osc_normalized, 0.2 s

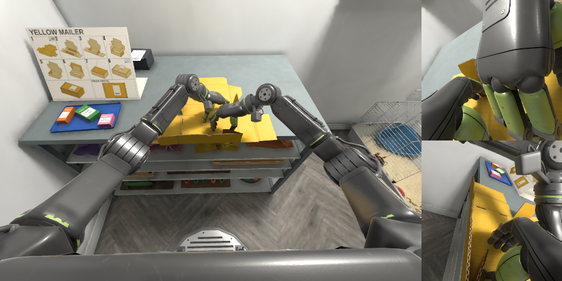R 512 -52 33, -11 20 -97, 34 93 15, 44, tips 15 18 124, 21 77 126, 4 77 125, -12 78 122, -28 80 110. L 616 -36 15, 3 -3 -100, -50 87 -4, 96, tips 16 14 122, 21 -104 125, 4 -106 125, -13 -107 122, -28 -103 103. Base. Head -1 54. Camera 93 -1 536, 59 -1 -81, -2 -100 0

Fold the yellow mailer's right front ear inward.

[0.098, -0.125, 0.041, 0.009, -0.107, -0.236, 0.07, 0.002, -0.007, 0.000, 0.000, 0.000, 0.000, 0.000, 0.000, 0.000, 0.000, 0.000, 0.000, 0.000, 0.000, 0.000, -0.001, -0.002, 0.001, 0.000, 0.000, 0.000, -0.86, 0.000, 0.000, 0.000, 0.000, 0.000, 0.000, 0.000, 0.000, 0.000, 0.000, 0.000, 0.000, 0.000, 0.000, 0.000, 0.000, 0.000, 0.000, 0.000, 0.000]
